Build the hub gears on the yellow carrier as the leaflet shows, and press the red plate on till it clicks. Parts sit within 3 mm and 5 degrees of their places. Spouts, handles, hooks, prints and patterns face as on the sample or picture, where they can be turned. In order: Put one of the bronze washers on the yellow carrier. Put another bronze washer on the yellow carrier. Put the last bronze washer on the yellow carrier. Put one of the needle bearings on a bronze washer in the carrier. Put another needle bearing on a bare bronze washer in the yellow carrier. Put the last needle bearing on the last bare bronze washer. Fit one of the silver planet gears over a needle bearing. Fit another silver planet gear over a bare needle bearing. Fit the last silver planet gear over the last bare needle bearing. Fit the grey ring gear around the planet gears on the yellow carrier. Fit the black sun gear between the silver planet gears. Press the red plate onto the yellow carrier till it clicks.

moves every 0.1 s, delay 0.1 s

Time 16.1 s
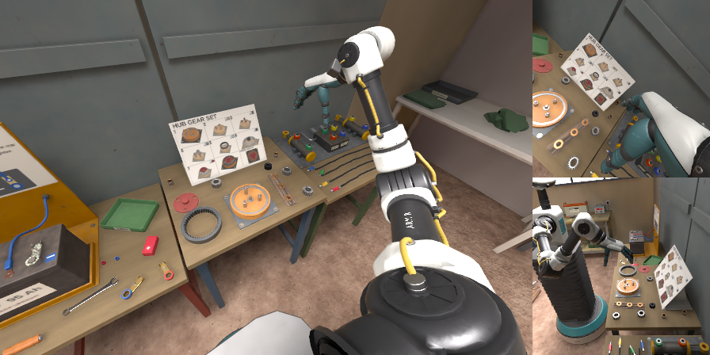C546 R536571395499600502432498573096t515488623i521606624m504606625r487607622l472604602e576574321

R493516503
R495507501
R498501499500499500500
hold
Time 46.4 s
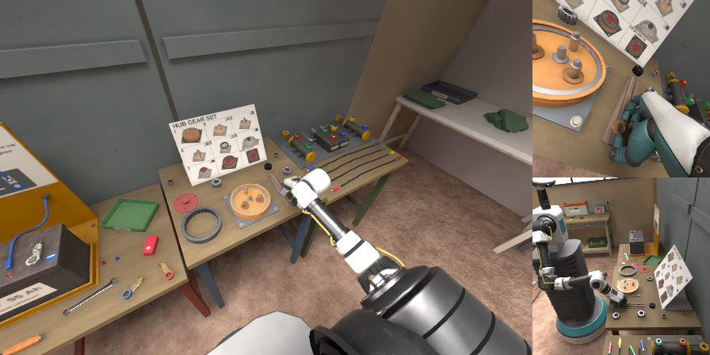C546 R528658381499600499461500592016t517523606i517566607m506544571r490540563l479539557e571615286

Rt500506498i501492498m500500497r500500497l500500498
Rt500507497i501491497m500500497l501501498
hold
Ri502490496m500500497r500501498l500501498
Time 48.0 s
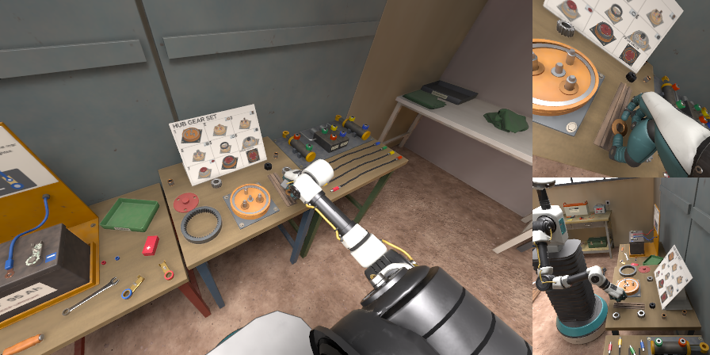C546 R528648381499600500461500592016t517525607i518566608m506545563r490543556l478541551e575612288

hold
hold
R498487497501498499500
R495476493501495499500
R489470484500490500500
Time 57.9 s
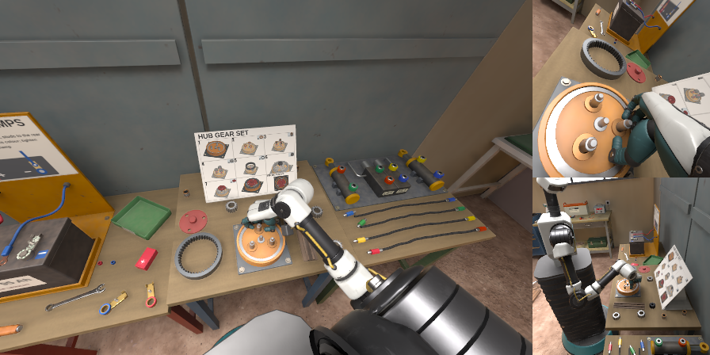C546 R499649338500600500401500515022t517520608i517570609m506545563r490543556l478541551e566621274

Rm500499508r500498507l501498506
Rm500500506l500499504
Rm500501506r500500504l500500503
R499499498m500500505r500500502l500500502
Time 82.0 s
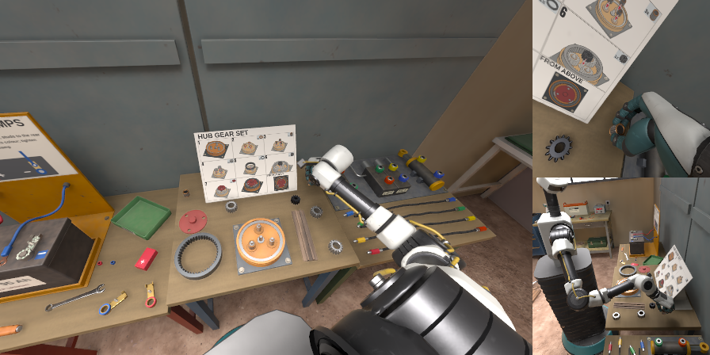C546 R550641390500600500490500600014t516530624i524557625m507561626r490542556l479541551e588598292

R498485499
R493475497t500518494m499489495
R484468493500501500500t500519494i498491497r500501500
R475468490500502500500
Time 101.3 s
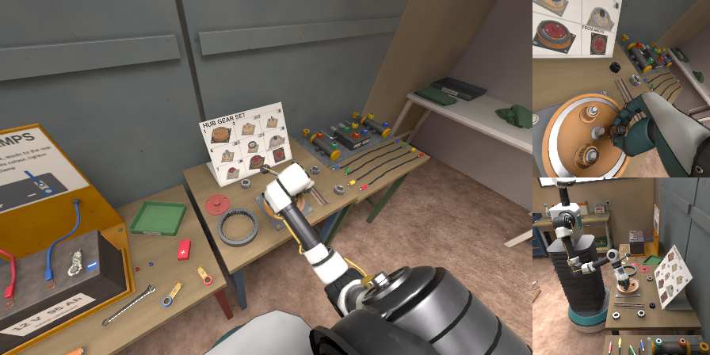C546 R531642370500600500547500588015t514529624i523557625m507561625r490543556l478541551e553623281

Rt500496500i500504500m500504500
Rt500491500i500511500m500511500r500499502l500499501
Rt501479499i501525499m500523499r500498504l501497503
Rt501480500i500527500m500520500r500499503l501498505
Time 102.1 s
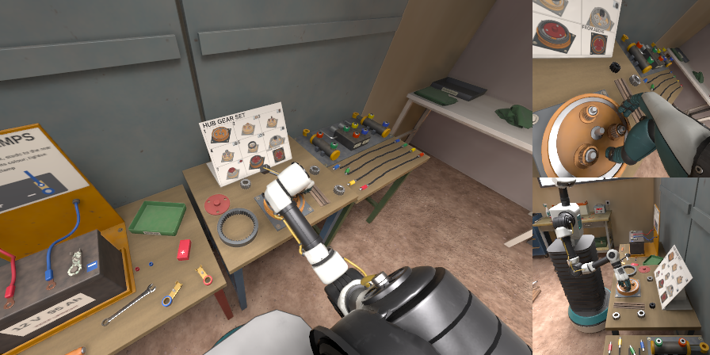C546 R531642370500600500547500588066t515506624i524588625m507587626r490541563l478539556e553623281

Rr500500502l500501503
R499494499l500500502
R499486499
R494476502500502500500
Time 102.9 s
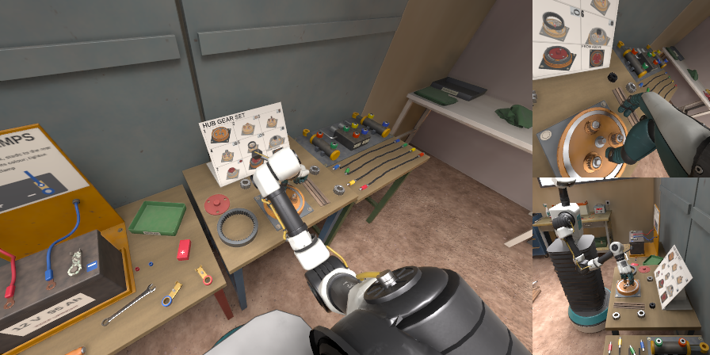C546 R523631374500600500553500585066t515506624i524588625m507587626r490540566l479539559e542622288

R447500524500511500500
R446500524501512500500
R448500523501512500500
R449504522501511500500
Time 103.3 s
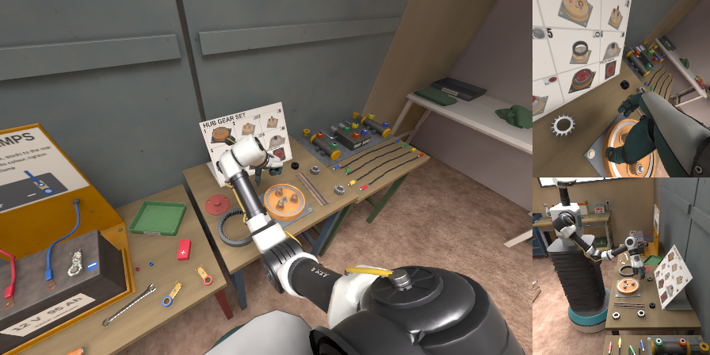C546 R502631384500600500566500575066t515506624i524588625m507587626r490540566l479539559e515615295

R454511521500510500500
R464518516500508500500
R481522508
R494519501
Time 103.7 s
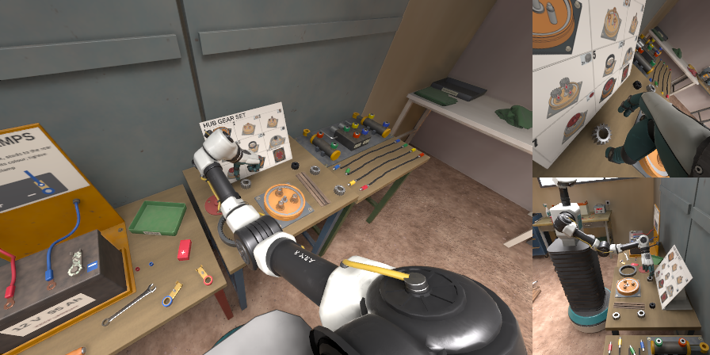C546 R485637393500600500575500566066t515506624i524588625m507587626r490540566l479539559e500602303

hold
R500501498
hold
hold
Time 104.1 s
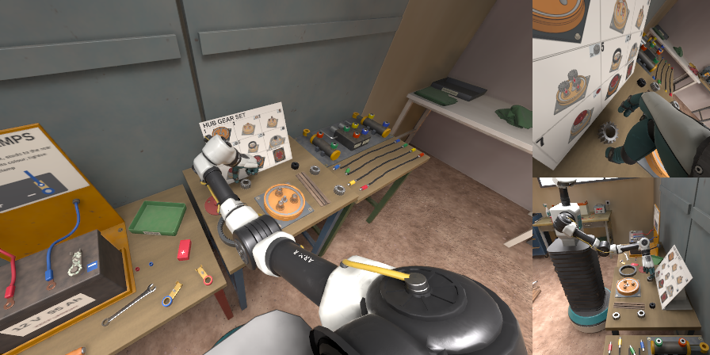C546 R484641393500600500575500566066t515506624i524588625m507587626r490540566l479539559e499602303

R500504499t500505500i500495500m500495500
R501509499
R501514499t500505500i500495500m500495500
R500515499t500504500i500495500m500495500
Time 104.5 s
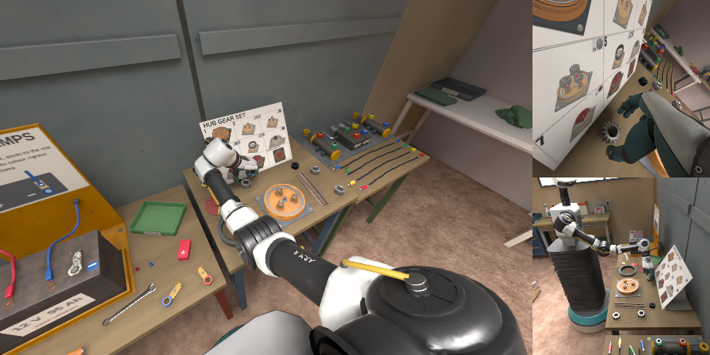C546 R484644393500600500575500566058t515510624i524583625m507583626r490540566l479539559e499602303

R500514498t500504500i500495500m500494500
R500511498t500504500i500495500m500494500
R500507499t500504500i500495500m500494500
R500504499t500504500i500495500m500494500
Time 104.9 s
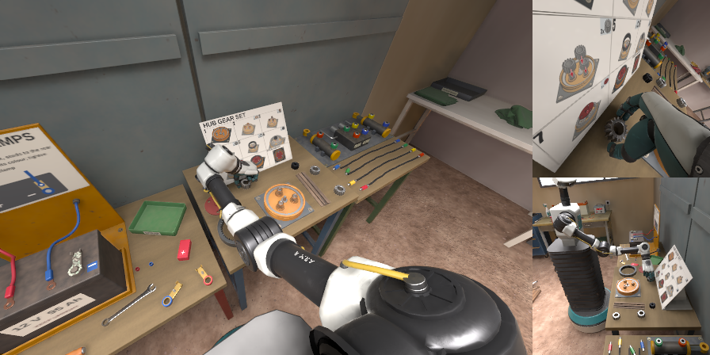C546 R484649393500600500575500566049t515514624i524578625m507577626r490540566l479539559e500602303

Rt500504500i500495500m500494500
Rt500504500i500495500m500499500
Rt499500500i500495500
Ri500499500m500498499
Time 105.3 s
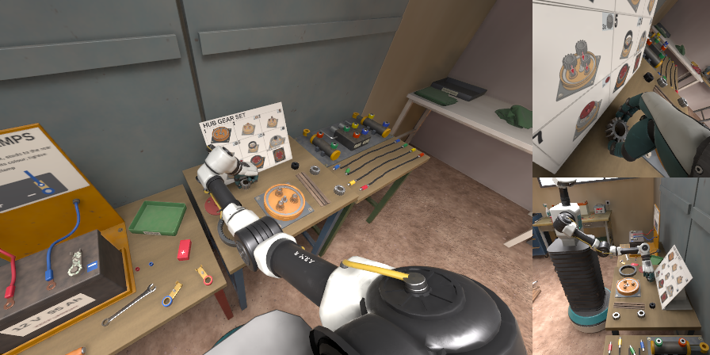C546 R484651393500600500575500566041t516517625i524573626m507573626r490540566l479539559e500602303

Rt500511498i499495499m499493498r500500499l500500499
Rt502523495i499491497m499488496r500500497l500500498
R500495499t503531492i499487496m499486495l501500497
R500490499i499487497r500500497
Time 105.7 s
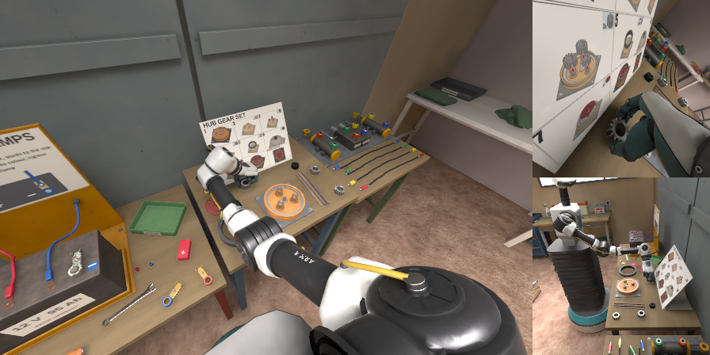C546 R484651393500600500575500566038t515518624i523571625m506571625r490540565l479539558e500603303

R500483499i498486497m500486495r500500497l501501497
R500478499m500485495
R499476499t502525494i498487497m500487496r500500497l500500498
R499478499t502528492i499486496m499486495r500500497l500500498
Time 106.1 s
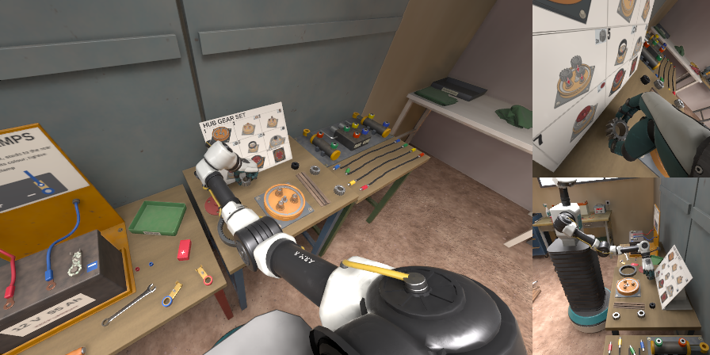C546 R484646393500600500575500566036t516520624i523571625m506570625r490540561l479540555e500602302

R500486499l500500498
R500493499r500501497l500501498
R500497499500501500500
hold
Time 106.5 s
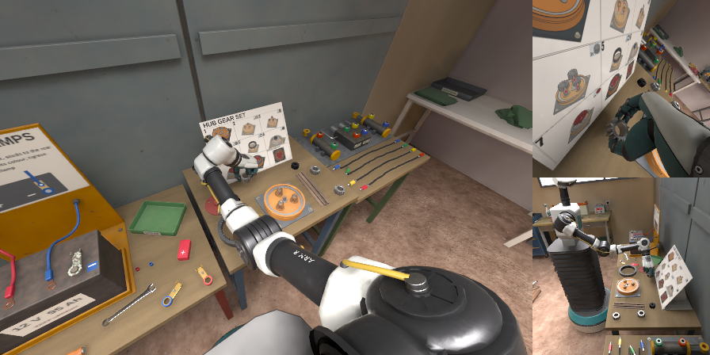C546 R484641393500600500575500566036t516520624i524571625m506570625r490541558l479540552e499602303

hold
R501487498i498486497r499501499l500501499
R503477497500499500500
R510467494501498500500
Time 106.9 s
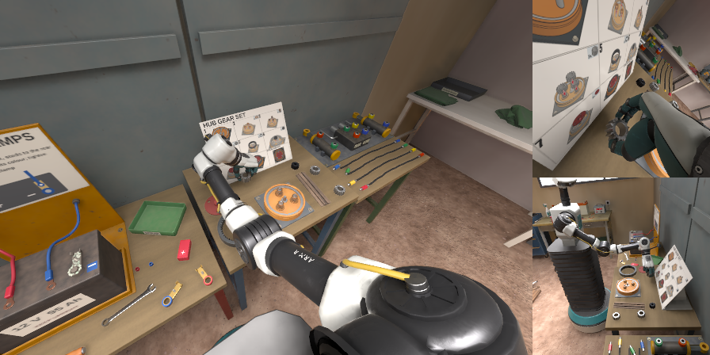C546 R485638393500600500576500565036t516520624i524571625m506570625r490541557l478541551e499601303

R521466489500496500500r500502499
R533474483500494500500
R543485479500492499500
R547492478500491499500
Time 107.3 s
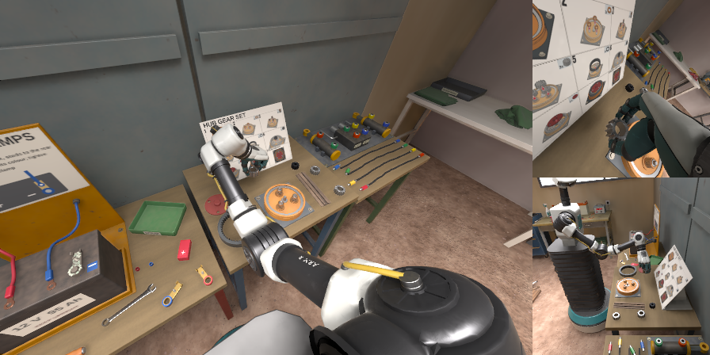C546 R495628388500600500571500570036t516520624i523571625m506570625r490543556l478541551e504606301

R548492478500491500500
R543497479500492500500
R538504481500492500500
R524511487
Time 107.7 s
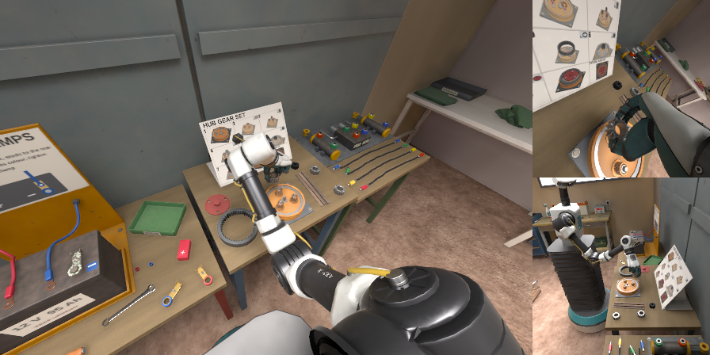C546 R511626380500600500563500578036t516520624i523571625m506570625r490543556l478541551e521617295

R511514494500498499500
R502510498
hold
R499498499
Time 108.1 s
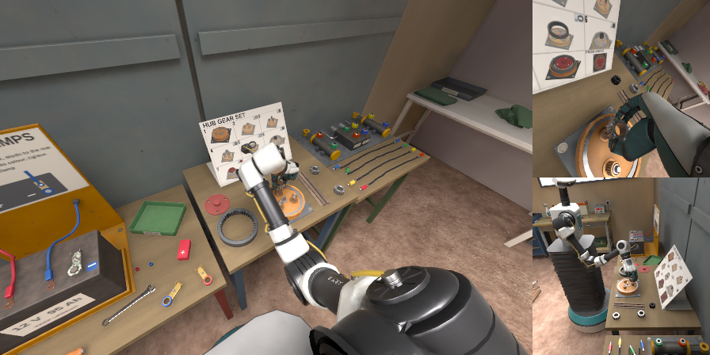C546 R518632377500600500559500581036t516520624i523571625m506570625r490543556l478541551e529621291

hold
hold
R500502499
R499506499t501528492m500486496
R499508499
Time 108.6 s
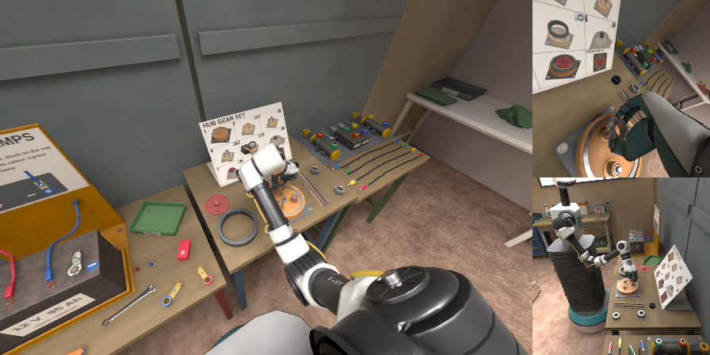C546 R518633377500600500559500581036t516520624i523571625m506570625r490543556l478541551e529621290

R499506499
R500504498
R501502498
R501501499
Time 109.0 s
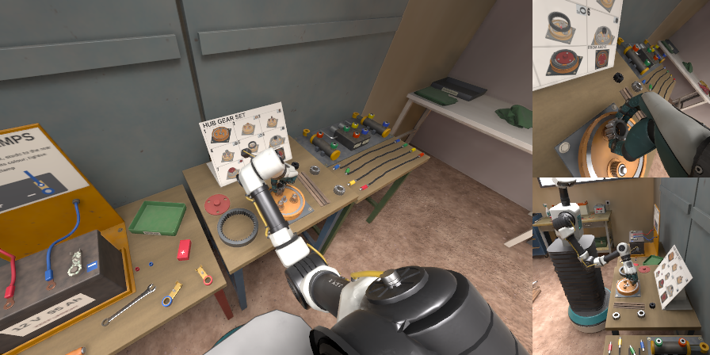C546 R518636377500600500559500581036t515520624i523571625m506570626r490543556l478541551e530621289

R500501499
R499500499
hold
hold
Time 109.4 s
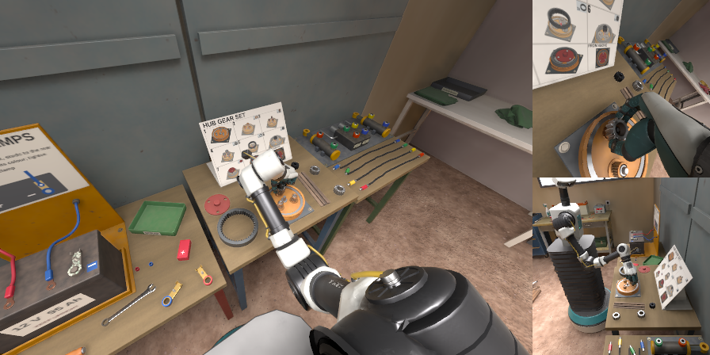C546 R518638377500600500559500581036t515520624i523571625m506570626r490543556l478541551e530622288

hold
R500501499
R500505499
R500508498
R500507499
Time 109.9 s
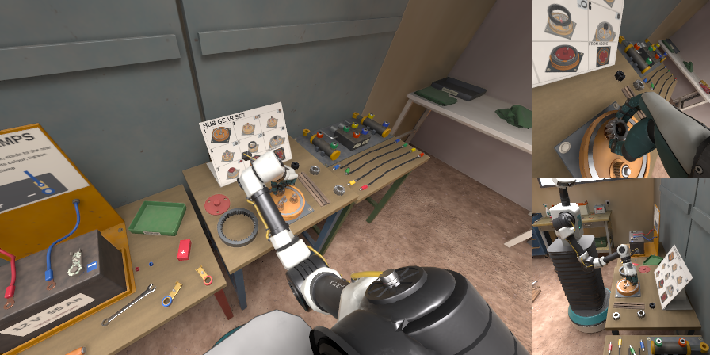C546 R518640377500600500559500581036t515520624i523571625m506570626r490543556l478541551e530622288

R500505499
R499502499
hold
hold
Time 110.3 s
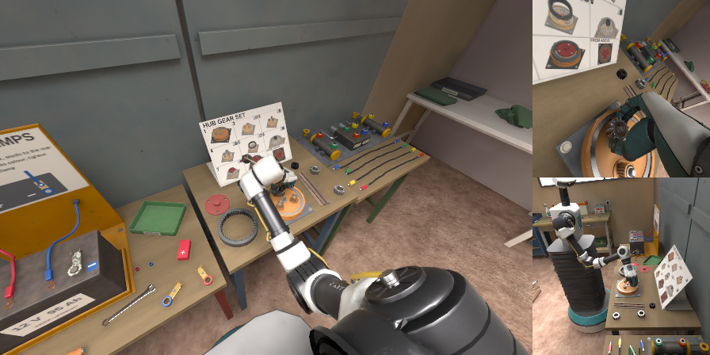C546 R518643377500600500559500581036t515520624i523571625m506570626r490543556l478541551e531622287

hold
R500498498t500514497i499492498m500493497
Rt499500500i500499500m500499500
R500498499t500498500i500502500m500502500
Rt500497500i500505500m500504500
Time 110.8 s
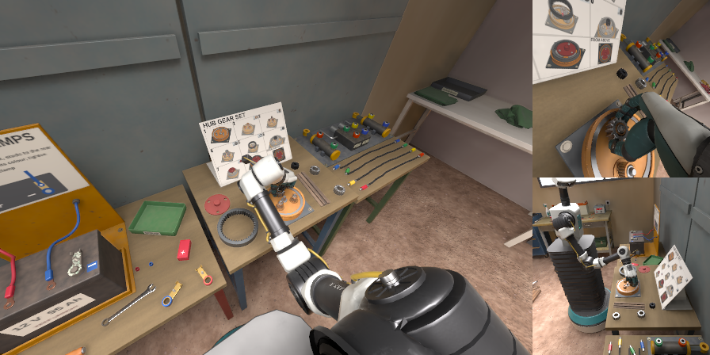C546 R518643377500600500559500581037t515519624i523571625m506570626r490543556l478541551e531623287

Rt500492500i500511500m500512500r500499502l500499501
Rt500485499i500515499m500518499r500496504l501497503
Rt500489500i500512500m500513500r500499505l501498505
Rt500495500i500506500m500506499r500499503
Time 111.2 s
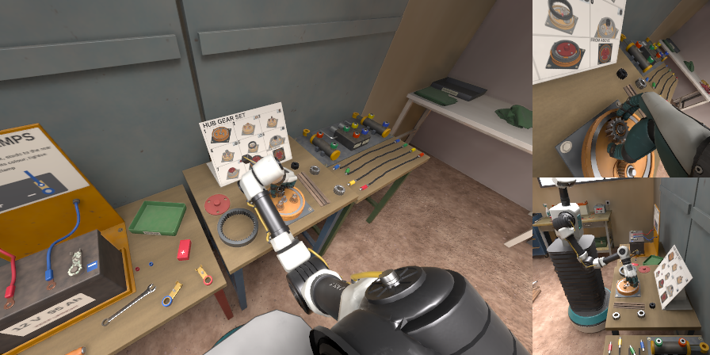C546 R518642378500600500559500581056t515510624i524582625m506582626r490542557l478540552e531623287

Rt500501500r500500506
Rl500501503
R500494498r500499505
R500487498r500500502l500500503
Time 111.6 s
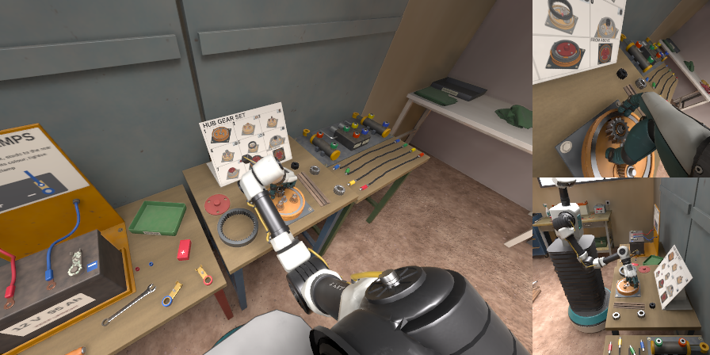C546 R518643378500600500559500581067t515506624i524588625m506588625r490540564l479539556e531623287

R503477502500499500500
R509468508500497500500
R519470517500493500500
R530482526500489500500
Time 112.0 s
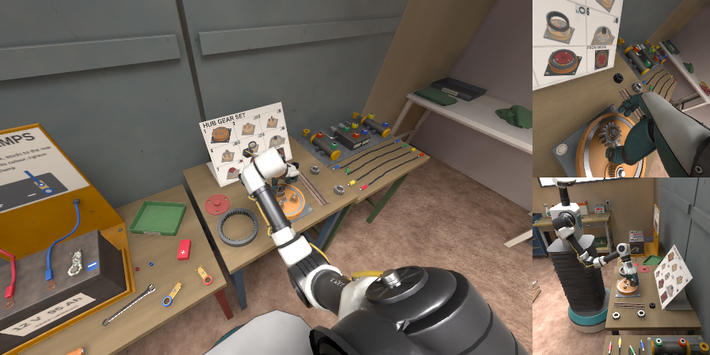C546 R520635379500600500558500582066t515506624i524588625m506588625r490540566l478539559e532621291

R538493532500486500500
R540498535500485500500
R540499535500485501500
R539499535501485501500
